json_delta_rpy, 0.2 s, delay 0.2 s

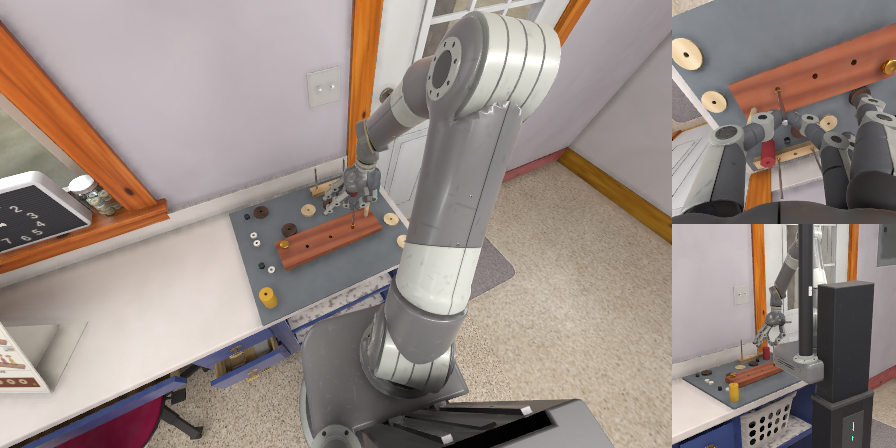R 536 -66 959, 2 11 -99, 17 98 11, 1, tips 0 -13 175, 30 99 175, 0 11 178, -30 99 175. Base. Head -15 56. Camera 9 138 1662, 55 -14 -82, -25 -97 0

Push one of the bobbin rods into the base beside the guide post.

{"arm": {"position": {"x": 0.6, "y": -0.3, "z": -3.1}, "grip": 0.00}}
